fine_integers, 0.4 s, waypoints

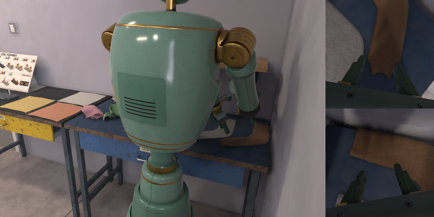R 547 -265 854, 26 -39 -88, -84 -54 0, 54. L 339 -172 854, 29 -37 -88, -79 -62 0, 53. Base. Camera -792 -410 1390, 83 43 -36, 47 -88 2
54705,-26466,85352,24975,-13595,6240,5424,33911,-17196,85363,25654,-12504,6428,5348,0,0,0

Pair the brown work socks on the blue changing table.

60051,-31297,81298,24965,-13584,6248,5424,34287,-20003,81252,25658,-12501,6426,5348,-1,-5,-1
